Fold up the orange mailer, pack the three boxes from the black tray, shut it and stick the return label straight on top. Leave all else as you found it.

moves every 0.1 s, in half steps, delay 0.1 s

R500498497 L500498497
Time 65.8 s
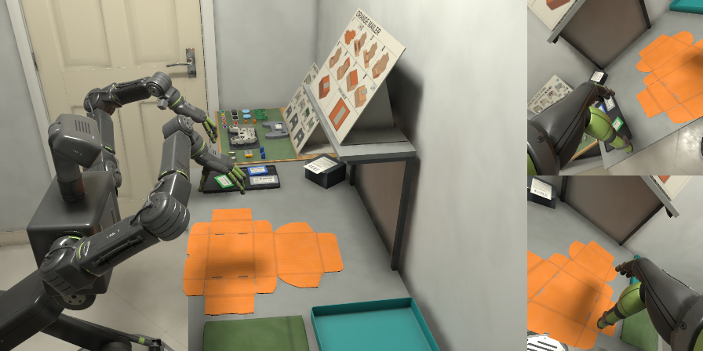C531 R464702566499600500600501506096t515488623i521606624m504606625r487607622l472604602e439673489 L439702641501600500400501494096t515512623i521394624m504394625r487393622l472396602e352683673

R500496497 L500496497
R500488497e500490503 L500488497e500492500
R498478499e500478503 L501478498e500480500
R498470499e502468501 L501468498e500472503
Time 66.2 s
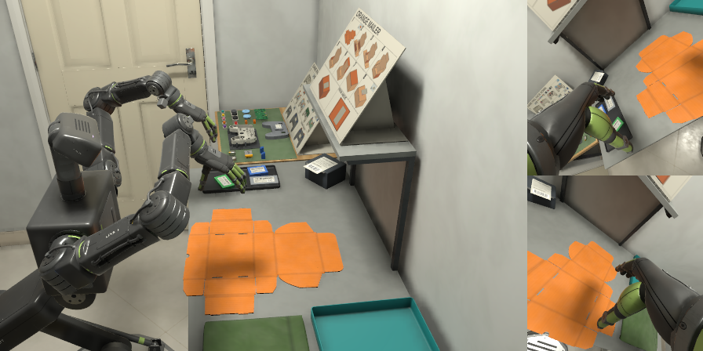C531 R464700566499600500600501505096t515488623i521606624m504606625r487607622l472604602e439672489 L439701641501600500400501494096t515512623i521394624m504394625r487393622l472396602e352682673

R500462497e502462501 L498460499e500466503
R501454498e499456502 L500452497e500458500
R500446497e496454505 L500446497e500452497
R500448497e497456503 L500448497e500454497
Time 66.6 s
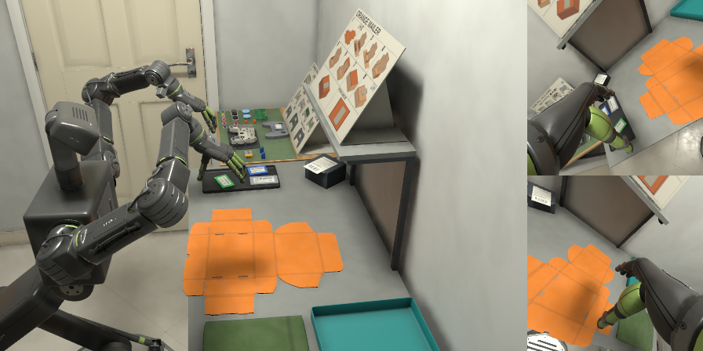C531 R464691566499600500600501505096t515488623i521606624m504606625r487607622l472604602e439664489 L439692641501600500400501494096t515512623i521394624m504394625r487393622l472396602e352674673

R500456497e499458502 L500454497e500460500
R498464499e502462501 L500462497e500464503
R498458499e500458503 L498458499e499462502
R500458497e500458503 L498458499e499462502
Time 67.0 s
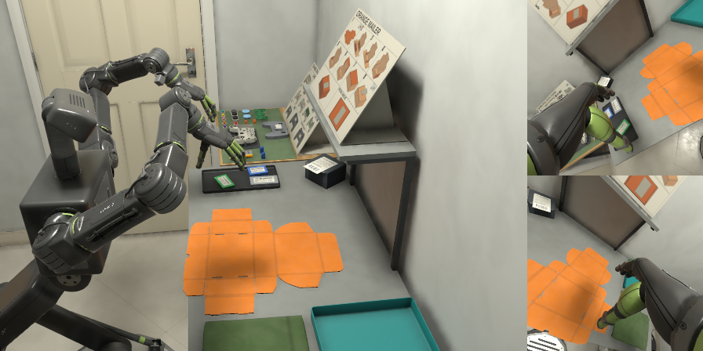C531 R464682566499600500600501505096t515488623i521606624m504606625r487607622l472604602e439655489 L439682641501600500400501494096t515512623i521394624m504394625r487393622l472396602e352664673

R500458497e499458502 L500456497e500460500
R500460497e500460503 L500458497e502462501
R500456497e500460503 L500458497e502462501
R498458499e500460503 L500460497e500462503
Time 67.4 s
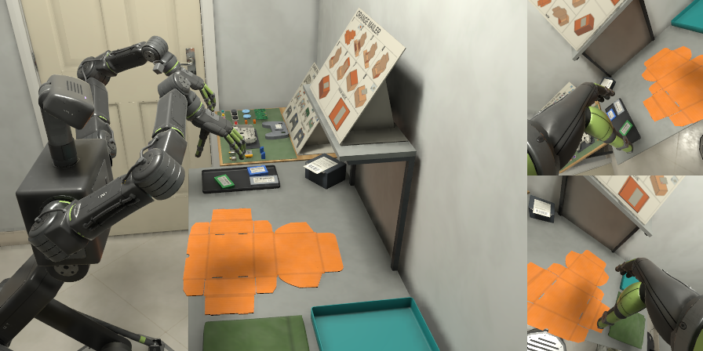C531 R464672566499600500600501505096t515488623i521606624m504606625r487607622l472604602e439646489 L439673641501600500400501494096t515512623i521394624m504394625r487393622l472396602e352655673

R498460499e500460503 L500458497e499462502
R497458497e499458502 L497456497e500460500
R498456496e499458502 L497456497e500460500
R498458496e502460501 L497458497e502462501
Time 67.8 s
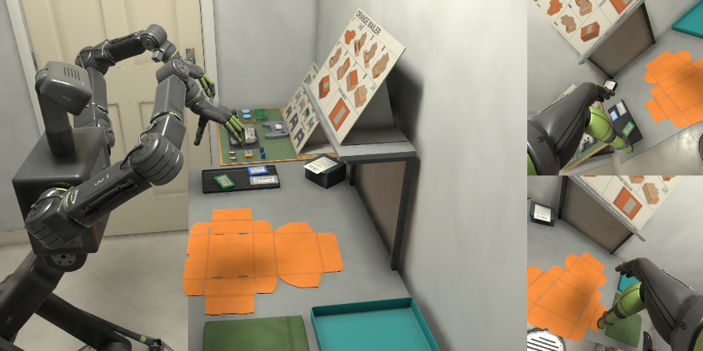C531 R464663566499600500600501506096t515488623i521606624m504606625r487607622l472604602e439636489 L439664641501600500400501494096t515512623i521394624m504394625r487393622l472396602e352646673

R500456497e500458503 L500456497e502460501
R498458499e500458503 L500456497e502460501
R498458499e500458503 L498456499e500460500
R497456497e500458503 L497456497e499462502
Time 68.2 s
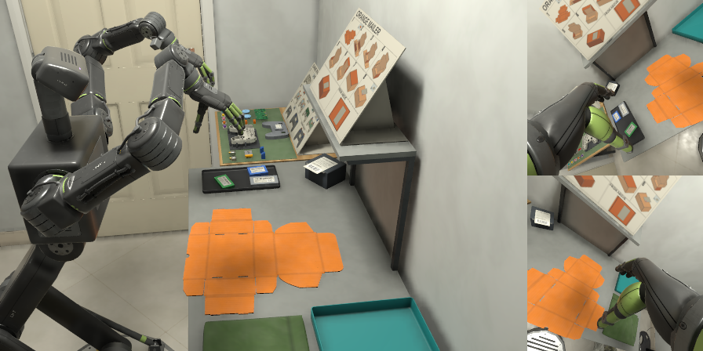C531 R464654566499600500600501505096t515488623i521606624m504606625r487607622l472604602e439627489 L439654641501600500400501494096t515512623i521394624m504394625r487393622l472396602e352636673

R497458497e499458502 L498458496e500462503
R497464497e502462501 L498464496e500466503
R498472496e503468500 L497472497e501472506
R498482496e503480500 L497482497e501484506
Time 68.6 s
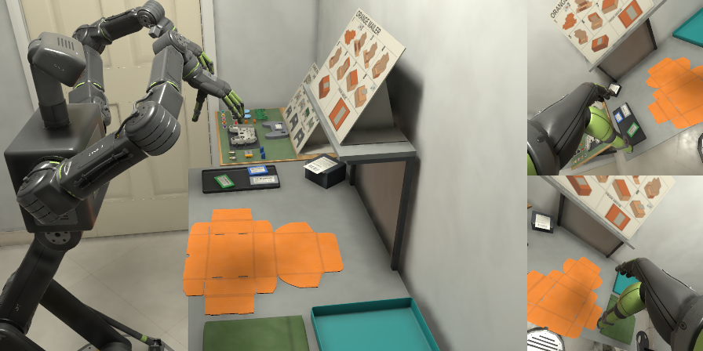C531 R464646566499600500600501506096t515488623i521606624m504606625r487607622l472604602e439618489 L439646641501600500400501494096t515512623i521394624m504394625r487393622l472396602e352628673

hold
hold
hold
L497494497
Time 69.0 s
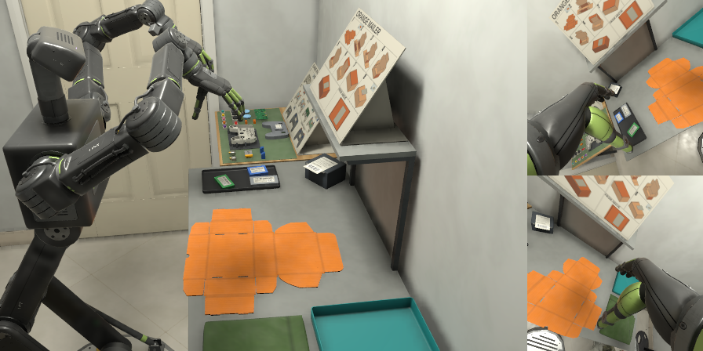C531 R464645566499600500600501506096t515488623i521606624m504606625r487607622l472604602e439616488 L439645641501600500400501494096t515512623i521394624m504394625r487393622l472396602e352626674

hold
B500501500
B497507499
B493518498
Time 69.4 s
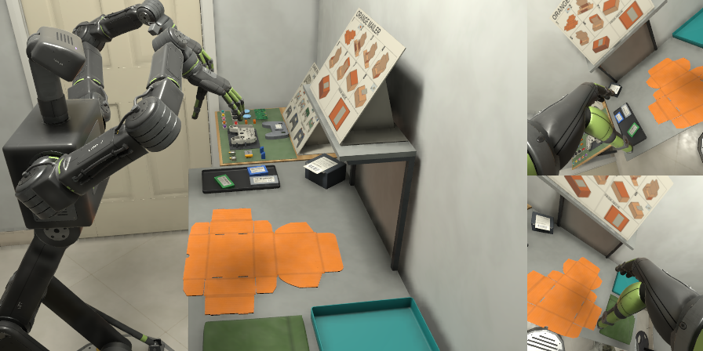C531 R464645566499600500600501505096t515488623i521606624m504606625r487607622l472604602e439616489 L439645641501600500400501494096t515512623i521394624m504394625r487393622l472396602e352625674

B489530497
B486539497
B483546496
B482549496
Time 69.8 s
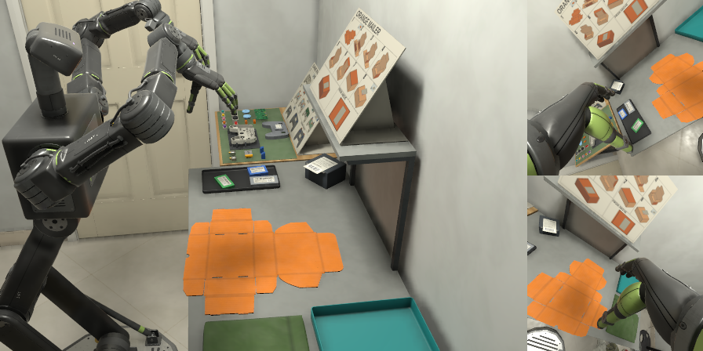C531 R458645578499600501600501505096t515488623i521606624m504606625r487607622l472604602e434616500 L434645654501600500400501495096t515512623i521394624m504394625r487393622l472396602e348626685

B482547496
B484543496
B486537496
B490527497
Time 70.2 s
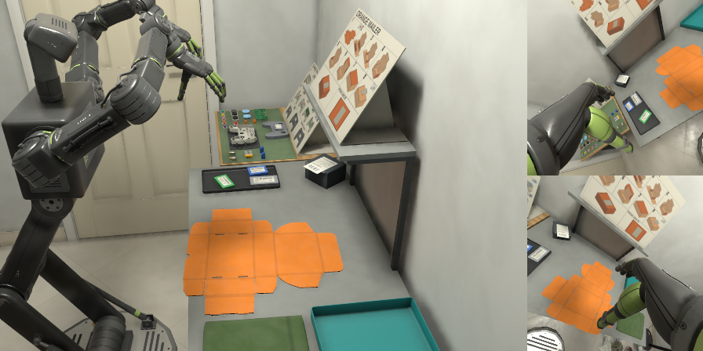C531 R450645599499600500600501503096t515488623i521606624m504606625r487607622l472604602e424616519 L426645674501600500400501496096t515512623i521394624m504394625r487393622l472396602e341625706

B494515499
hold
hold
hold
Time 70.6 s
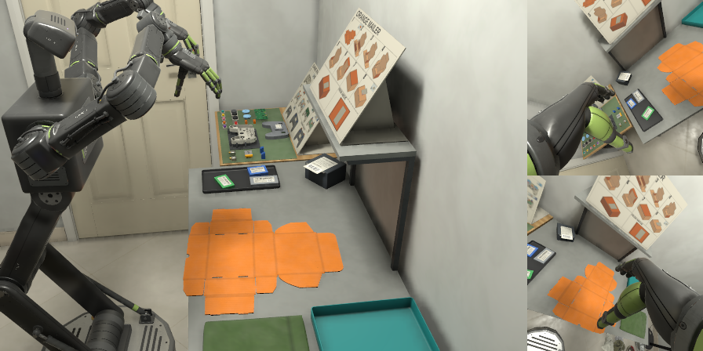C531 R447645603500600500600500503096t515488623i521606624m504606625r487607622l472604602e421616525 L424645679501600500400501497096t515512623i521394624m504394625r487393622l472396602e338624713

hold
hold
hold
hold
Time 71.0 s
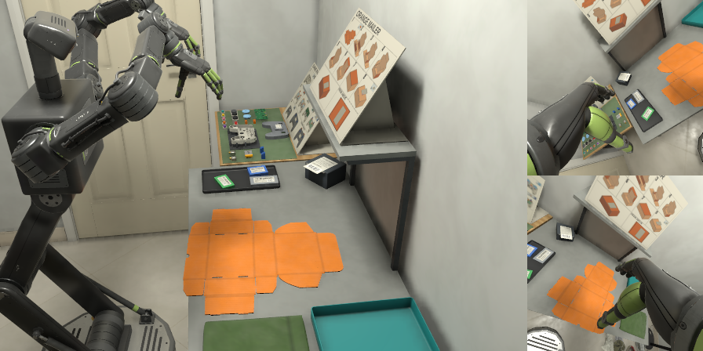C531 R448645603499600500600501503096t515488623i521606624m504606625r487607622l472604602e421616526 L424645679501600500400501497096t515512623i521394624m504394625r487393622l472396602e339626713

hold
hold
hold
L498498499
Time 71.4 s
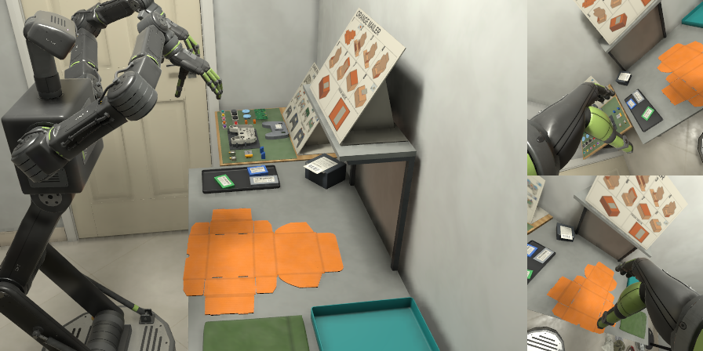C531 R448645603499600500600501503096t515488623i521606624m504606625r487607622l472604602e421616526 L424645678501600500400501497096t515512623i521394624m504394625r487393622l472396602e339625713

L499500504
L504504511498498499500
L510510516497496497500
L519516521495496496500e514536517
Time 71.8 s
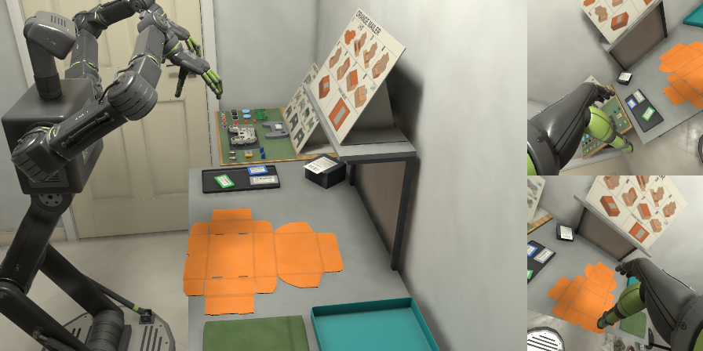C531 R448645603499600500600501503096t515488623i521606624m504606625r487607622l472604602e421616526 L425646681501600499400501496096t515512623i521394624m504394625r487393622l472396602e339627714

L527524527494494495500e521548522
L530534533494494495500e523556522
L536542535494492495500e526564522
L543554536494492495500e533570520
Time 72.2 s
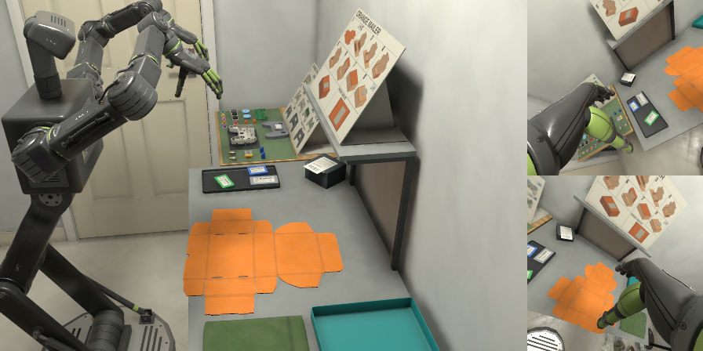C531 R448645603499600500600501503096t515488623i521606624m504606625r487607622l472604602e421616526 L432653687505600494400504491096t515512623i521394624m504394625r487393622l472396602e343636718

L550562531493492496500e540578517
R497498497 L552570522493494496500e548582514
L557582513494494498500e550590505
L564586501497496497500e558592499
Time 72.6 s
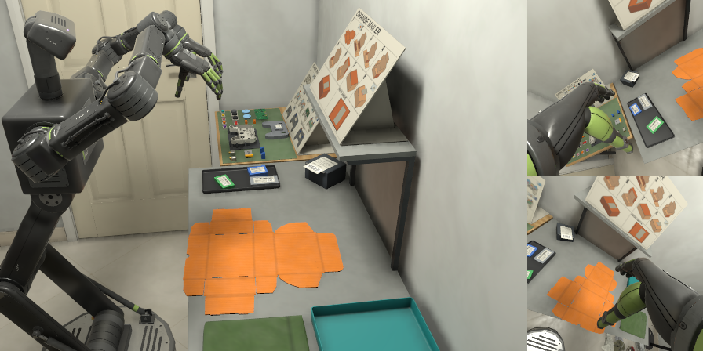C531 R448645603499600500600501503096t515488623i521606624m504606625r487607622l472604602e421616526 L444668694508599488401506485096t515512623i521394624m504394625r487393622l472396602e351653722

L567592485498496499500
L569592469
L569592453501502498500
L569588438503504497500e571584460
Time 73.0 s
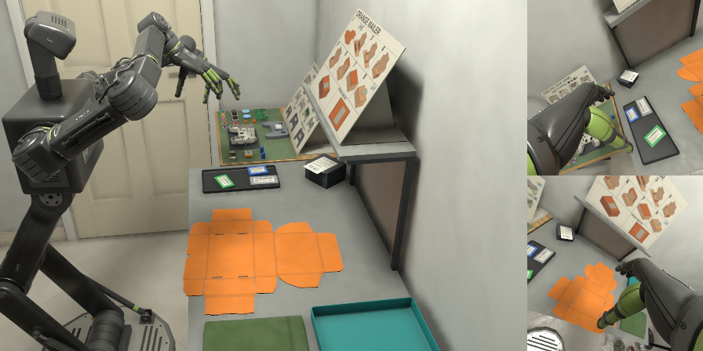C531 R448645603499600500600501503096t515488623i521606624m504606625r487607622l472604602e421616526 L459689690508599487402506483096t515512623i521394624m504394625r487393622l472396602e365673719

L565582424504506498500e571580452
L560574412505508497500e570568446
L554562402507510495500e565562442
L550550396508510494500e563556436
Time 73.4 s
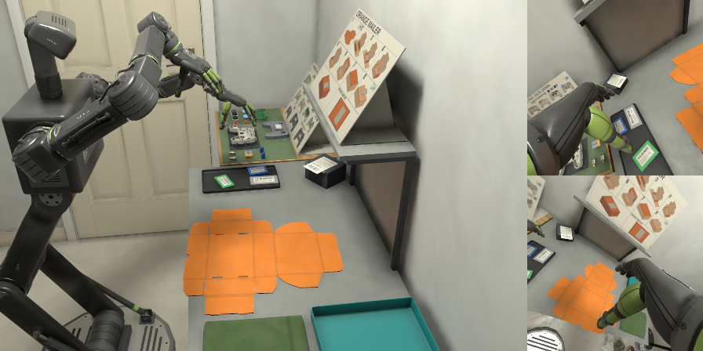C531 R448645603499600500600501503096t515488623i521606624m504606625r487607622l472604602e421616526 L474707673509599489401507489096t515512623i521394624m504394625r487393622l472396602e381690709

L544540393509510492500
L535528394508510491500
L529520399508512491500
L522512410508510491500
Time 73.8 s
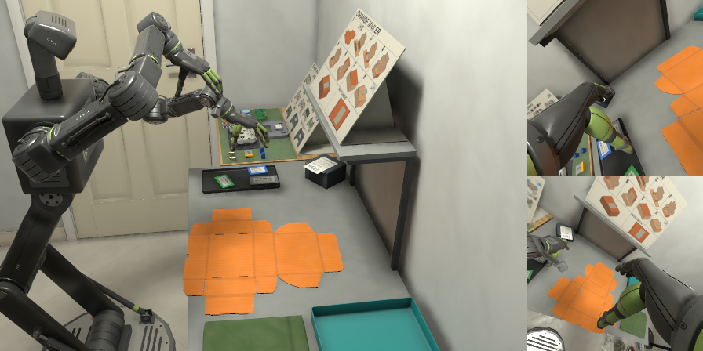C531 R448645603499600500600501503096t515488623i521606624m504606625r487607622l472604602e421616526 L484715650513599494401513498096t515512623i521394624m504394625r487393622l472396602e394700695

L516508417506510489500
L512502429505508491500
L506498445505506494500
L503498461504504495500
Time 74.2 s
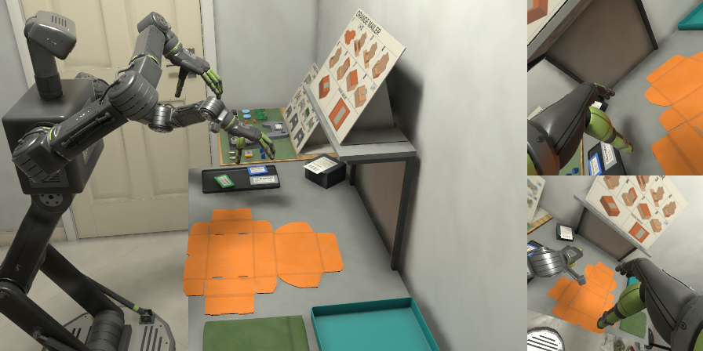C531 R448645603499600500600501503096t515488623i521606624m504606625r487607622l472604602e421616526 L488717634519598498402519505096t515512623i521394624m504394625r487393622l472396602e402704685

L501498477
hold
hold
L498496499
hold
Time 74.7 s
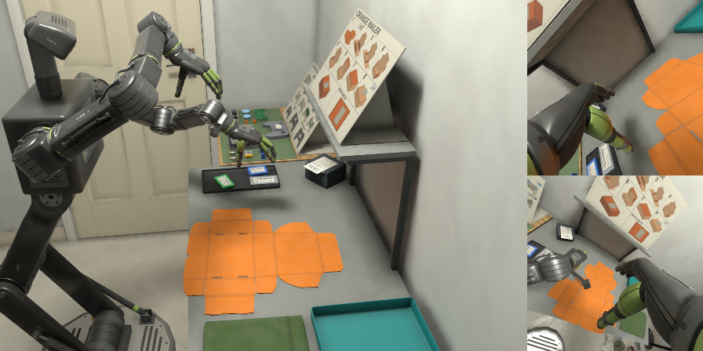C531 R448645603499600500600501503096t515488623i521606624m504606625r487607622l472604602e421615526 L489717630520598499402520506096t515512623i521394624m504394625r487393622l472396602e404704682

hold
hold
L497496497
L495496496
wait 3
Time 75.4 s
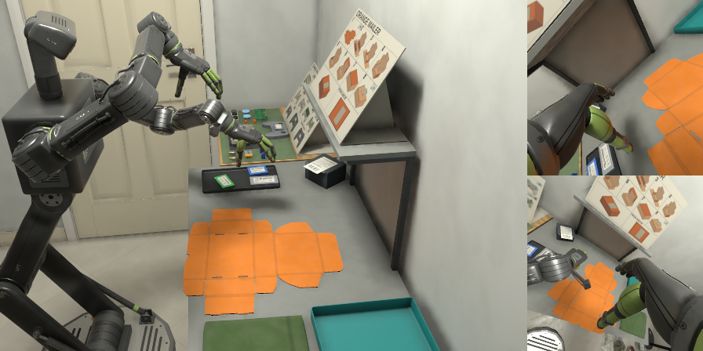C531 R448645603499600500600501503096t515488623i521606624m504606625r487607622l472604602e421616526 L489717630520598499402520507096t515512623i521394624m504394625r487393622l472396602e404704681

hold
R496502502503500503500
R491506508511500509500
R486512517519498515500e508516494
R481516526526498519500e509518489
R475518531531500525500e513526487
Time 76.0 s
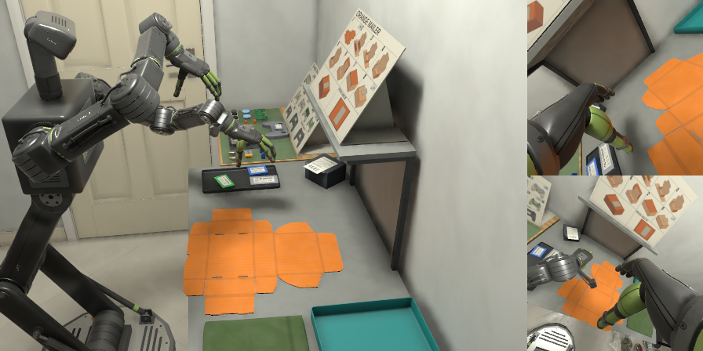C531 R447646605494600506600505503096t515488623i521606624m504606625r487607622l472604602e422617526 L489717630520598499402520507096t515512623i521394624m504394625r487393622l472396602e404704681

R467516537539502535500e517532486
R460510545547504541500e518538481
R456500547552506548500e518542478
R452488546555510559500e519552477
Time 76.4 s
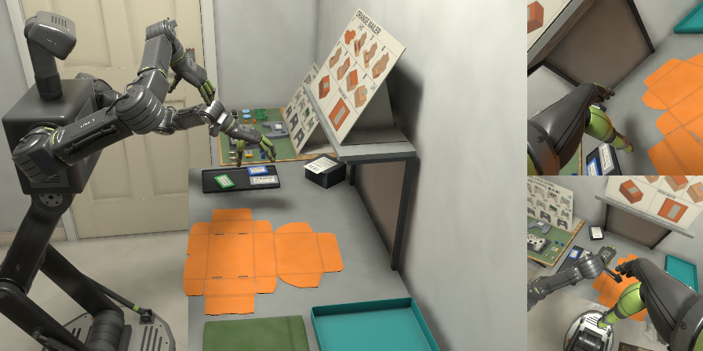C531 R439650616469588536595530508096t515488623i521606624m504606625r487607622l472604602e425624522 L489717630520598499402520507096t515512623i521394624m504394625r487393622l472396602e404704681

R454470543561514568500e519558474
R461452538561518576500e516560471
R472436528562520585500e514568470
R487420515562524595500e511572468
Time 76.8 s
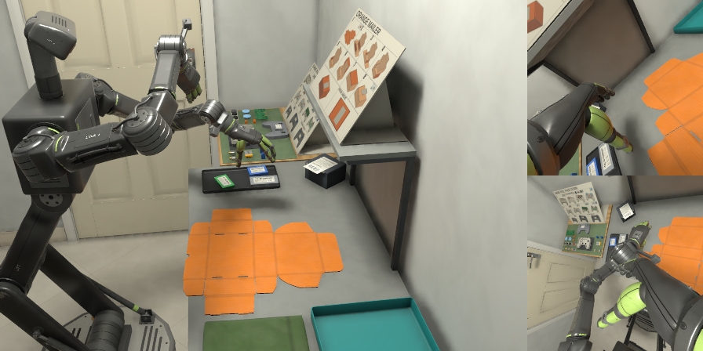C531 R429642627441541570571567520096t515488623i521606624m504606625r487607622l472604602e428635517 L489717630520598499402520507096t515512623i521394624m504394625r487393622l472396602e404704681

R513408497563526606500e506576464
R539406478561526612500e502578466
R568412458560526619500e498584467
R598428438556524624500e493582468
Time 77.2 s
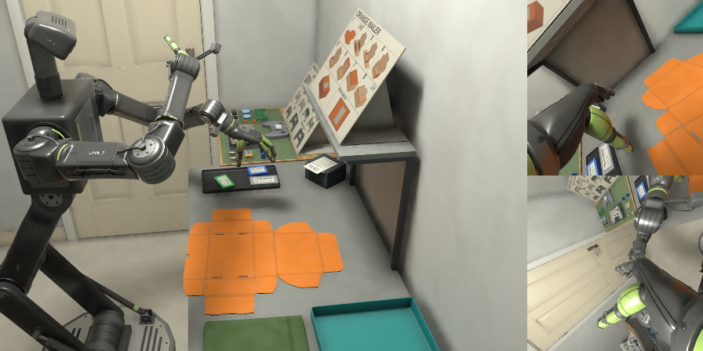C531 R432620628457461581514586549096t515488623i521606624m504606625r487607622l472604602e430651510 L489717630520598499402520507096t515512623i521394624m504394625r487393622l472396602e404704681

R624452418557522629500e485582465 Le499506494
R638484404557520629500
R649520392557520632500
R647556385557518629500
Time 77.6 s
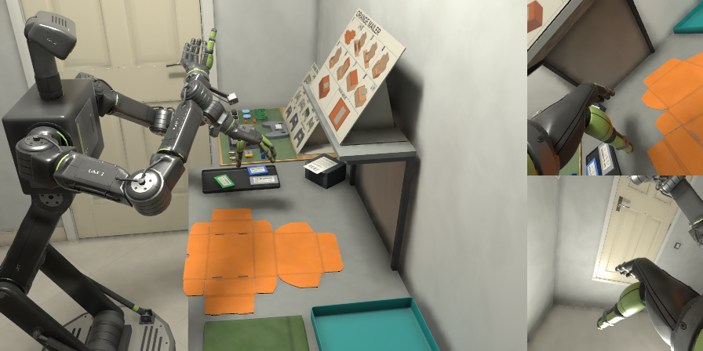C531 R462608610532424556457541581096t515488623i521606624m504606625r487607622l472604602e427668501 L489717630520598499402520507096t515512623i521394624m504394625r487393622l472396602e403705681

R638592383558518628500 L497496500
R621622382558520625500
R601644381556524618500
R578656383552528607500
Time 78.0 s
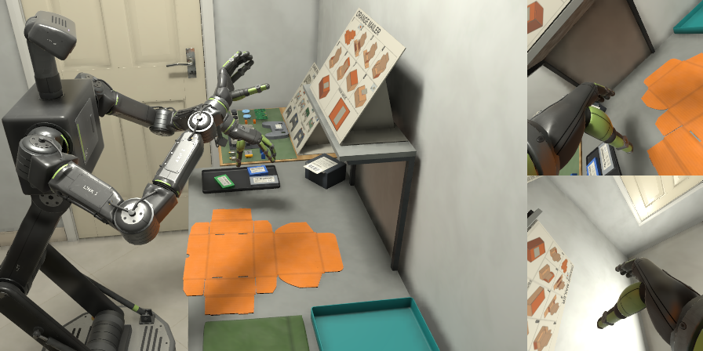C531 R495629584594474523468461586096t515488623i521606624m504606625r487607622l472604602e420682493 L489717630520598499402520507096t515512623i521394624m504394625r487393622l472396602e403705681

R556658385546532598500
R535654389540534590500
R514646395535536580500
R496636401531536572500e467528483
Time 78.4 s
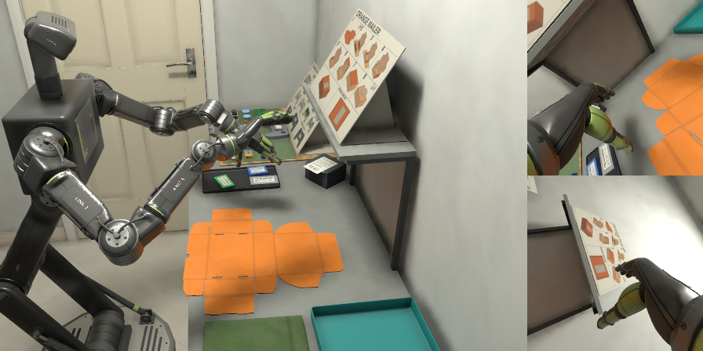C531 R509667558590544505530431566096t515488623i521606624m504606625r487607622l472604602e411691487 L489717630520598499402520507096t515512623i521394624m504394625r487393622l472396602e403705681

R481624409528536567500e470524486
R470608423523532560500e476516485
R464596434518530554500e477512487
R462580445514526545500e480510489
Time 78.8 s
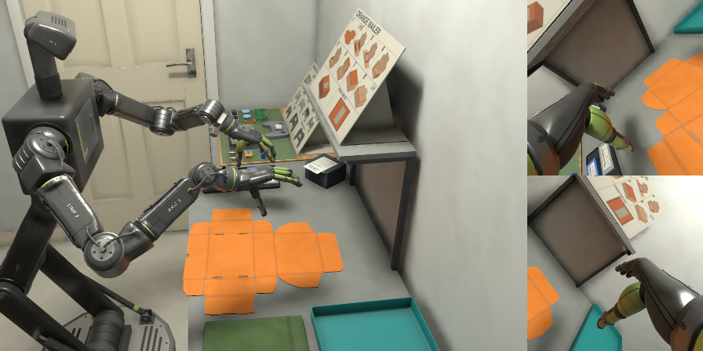C531 R505697538557582500576448538096t515488623i521606624m504606625r487607622l472604602e403696482 L489717630520598499402520507096t515512623i521394624m504394625r487393622l472396602e403705681

R463564454512522539500e485506490
R465552464510518532500e488506493
R469536475507514524500
R477524484503510518500
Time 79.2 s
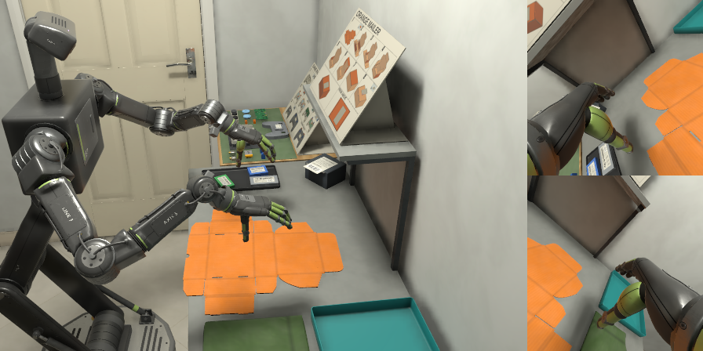C531 R496713527529596502594471519096t515488623i521606624m504606625r487607622l472604602e399698479 L489717630520598499402520507096t515512623i521394624m504394625r487393622l472396602e404705681

R485514490501506511500
hold
hold
R499496502500500500500
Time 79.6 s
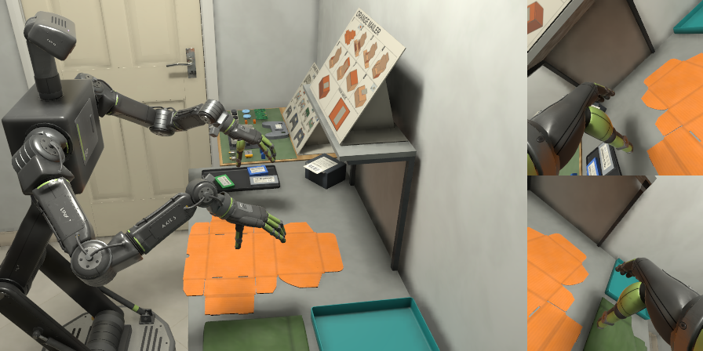C531 R492717524520598503597479514096t515488623i521606624m504606625r487607622l472604602e398698478 L489717630520598499402520507096t515512623i521394624m504394625r487393622l472396602e404705681

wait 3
R497496503
R497494503
R496496502
hold
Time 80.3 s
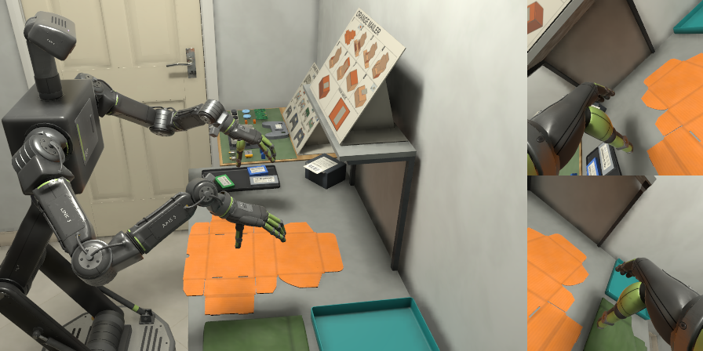C531 R492717525520598503597480514096t515488623i521606624m504606625r487607622l472604602e398698479 L489717629520598499402520507096t515512623i521394624m504394625r487393622l472396602e404705681

hold
hold
R502512501t500504501i500495501m500495500r500495500l500497502 L502514501t500496501i500505501m500505500r500505500l500503502
R504528501t500510501i500490501m500489500r500489500l500492504 L504530501t500490501i500510501m500511500r500511500l500508504
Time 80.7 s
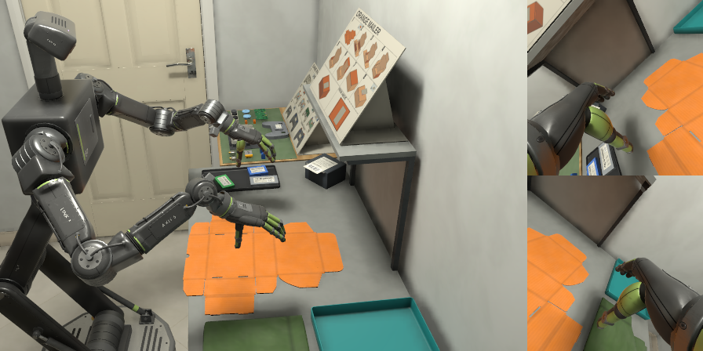C531 R492717525520598503597479514096t515488623i521606624m504606625r487607622l472604602e398698478 L489717630520598499402521507096t515512623i521395624m504394625r487393622l472396602e404705681

R506536502t500511501i500486501m500488500r500488500l500491504 L504536501498502499500t500490501i500514501m500512500r500512500l500509504
R507534501t500513500i500488500m500488500r500488500l501492504 L506534502t500487500i500512500m500512500r500512500l501508504
R506534502501500498500t500512500i500489500m500488500r500488500l501493503 L506534502t500488500i500511500m500512500r500512500l501507503
R504536501t500512500i500489500m500488500r500488500l500484503 L506538499t500488500i500511500m500512500r500512500l500516502
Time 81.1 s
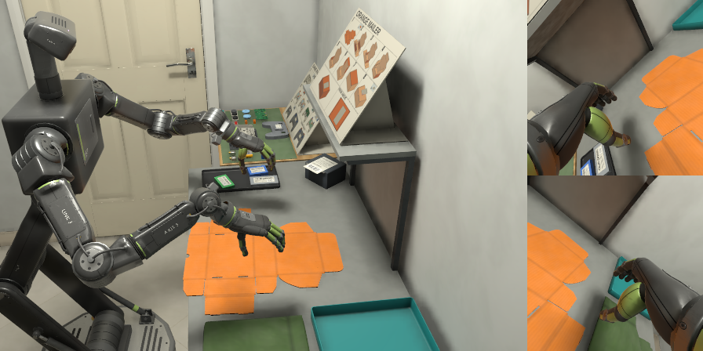C531 R494725525520598503597480514073t515502624i521589626m504591625r488592622l472595607e397700480 L491725630521598498402521507073t515498624i521411626m504409625r488408622l472406607e401708681

R506544502t500513500i500489500m500488500r500488500l500484502 L506546499t500487500i500511500m500512500r500512500l500516502
R507556501t500512500i500489500m500488500r500488500l500488500 L507556501t500489500i500511500m500512500r500512500l500512500
R507574501t500510500i500495500m500493500r500495500l500498499 L507574501t500490500i500505500m500507500r500505500l500504500
R507588501t500502500i500495500m500495500r500495500l500497500 L506590502t500498500i500505500m500505500r500505500l500503500
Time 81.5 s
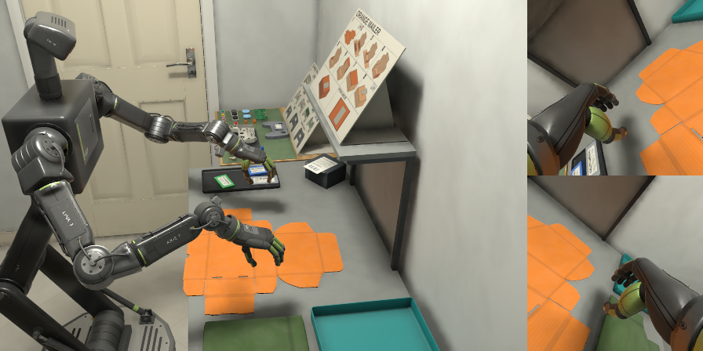C531 R496737525521598503597479513044t515517624i521576626m504576625r488576622l473577609e396704482 L493737630521598498402521507044t515483624i521424626m504424625r488424622l472423609e399711679

R507594501t500502500i500497500m500497500r500497500 L506596502t500498500i500503500m500503500r500503500
R506590502m500499500l500497500 L504592501i500502500m500501500l500502500e488520483
R502554501t500510498i500494499m500497499 L500554500t500490498i500505499m500503499e493508489
Rt500503500i500498500m500499500 L499514502t500497500i500503500m500501500
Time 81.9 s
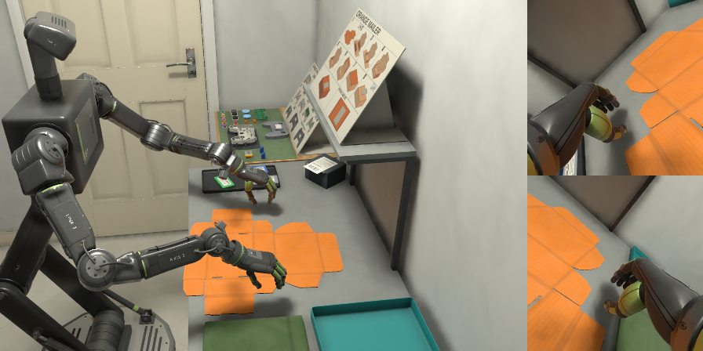C531 R498758525520598503597480513037t515520624i521572626m504573625r488573622l472574609e394711487 L494758630520598498402520507038t515480624i521427626m504427625r488427622l472425609e396717675

Rt500499500i500501500 Lt500492498i500505499m500503499
R496498502t500496501 Lt500503501i500498501m500499501
Li500497500m500499500
hold
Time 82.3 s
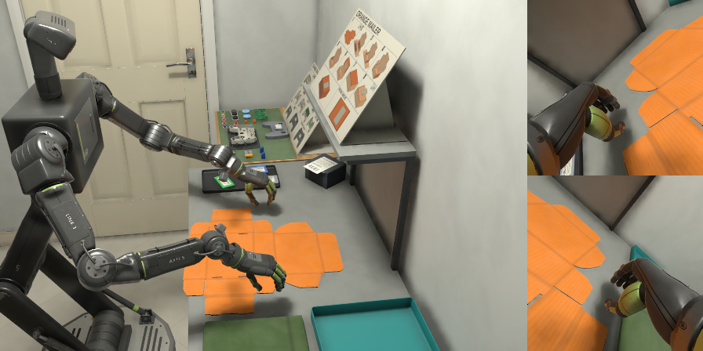C531 R498758525521598503597479513035t515522624i521572625m504572625r488573622l472574609e394711488 L494758630521598498402521507031t515475624i521430625m504429625r488427622l472426609e395717675

L499498502
L500498503
R499496502
hold
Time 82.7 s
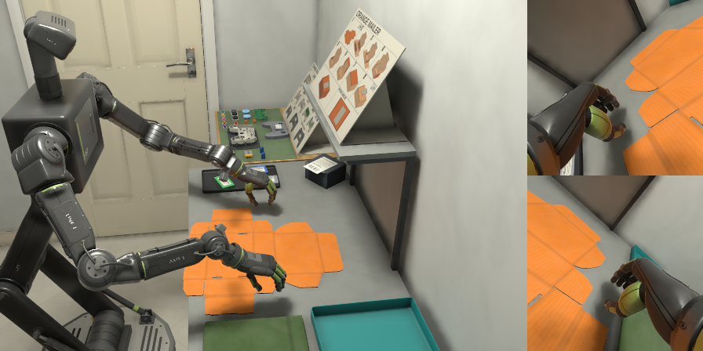C531 R498758525521598503597479513036t515521624i521572625m504572625r488573622l472574609e394711488 L494758630521598498402521507035t515478625i521428625m504428625r488427622l472426609e395717675

hold
hold
R497514500 L494514501
R494530501 L493530502
R492538501 L492538501
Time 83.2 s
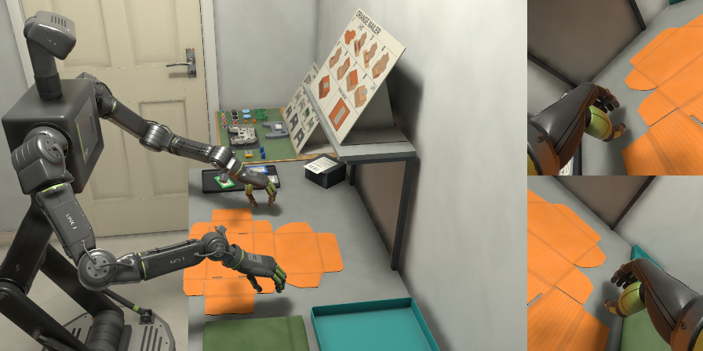C531 R498760525521598503597479513036t515521625i521572625m504572625r488573622l472574609e394712489 L494760630521598498402521507035t515478625i521428625m504428625r488427622l472426609e395717674

R493534499 L493534499
R494520501 L494522501
hold
R499498502 L499498502
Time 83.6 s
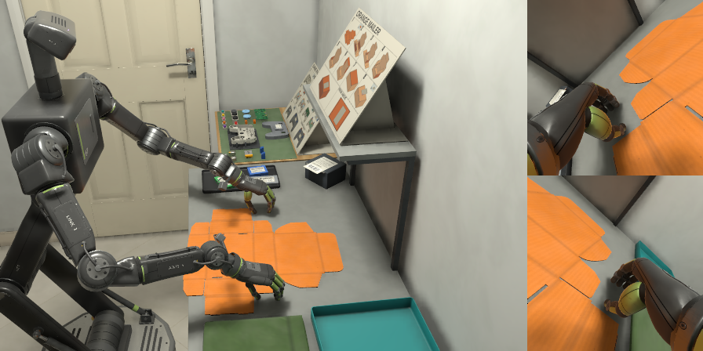C531 R497767525521598503597479513036t515521625i521572625m504572625r488573622l472574609e393714490 L493767630521598498402521507035t515478625i521428625m504428625r488427622l472426609e393719673

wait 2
R498500499
L500500500
R499502502 L500502500
R497502503 L497502500
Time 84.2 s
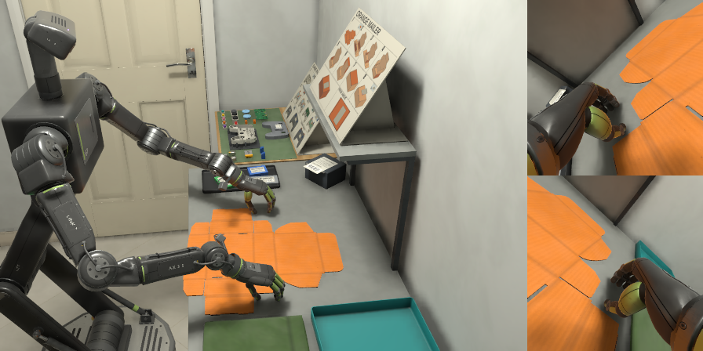C531 R497767525521598503597479513036t515521625i521572625m504572625r488573622l472574609e393714491 L493767630521598498402521507035t515478625i521428625m504428625r488427622l472426609e393719673

R489500501 L487502500
R476500501 L476502501
R469502503500498500500 L464500506501498498500
R465502510 L454502509
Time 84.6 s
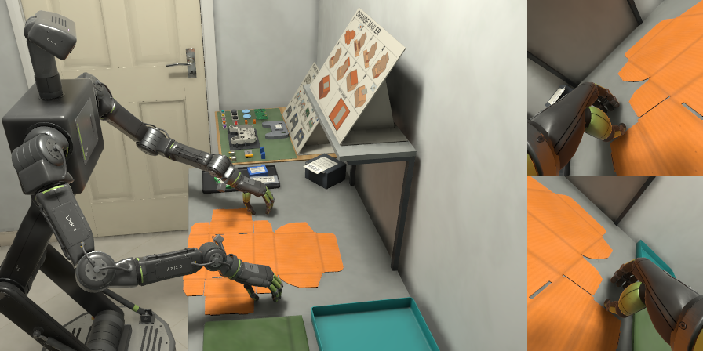C531 R495768525521598503597479513036t515521625i521572625m504572625r488573622l472574609e391715490 L491768630521598498402521507034t515477624i521428625m504428625r488427622l472426609e392720673

R466502513500496500500 L453504510500496500500
R467502512 L454506512t500503500
R465502510500496500500 L453508510499496502500t499504500
R464502512500496500500 L450510511
